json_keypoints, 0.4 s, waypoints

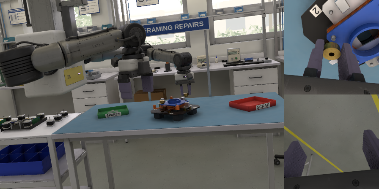R 470 -400 257, 0 0 -100, 47 88 0, 94. L 577 249 119, 0 0 -100, -99 -15 0, 26. Base. Camera 677 -1312 412, -21 96 -18, 98 19 -12
{"right": {"points": [469.7, -400.9, 377.0, 442.9, -450.8, 256.8, 496.7, -350.2, 257.2]}, "left": {"points": [576.8, 249.7, 238.7, 554.0, 245.8, 118.7, 599.8, 252.5, 118.7]}, "base": [0.0, 0.0, 0.000]}

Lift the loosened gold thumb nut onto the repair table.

{"right": {"points": [470.2, -399.9, 376.9, 443.5, -449.8, 256.7, 497.3, -349.3, 257.1]}, "left": {"points": [592.9, 283.1, 233.5, 586.0, 290.9, 113.5, 602.7, 279.4, 113.5]}, "base": [0.2, -0.1, 0.000]}
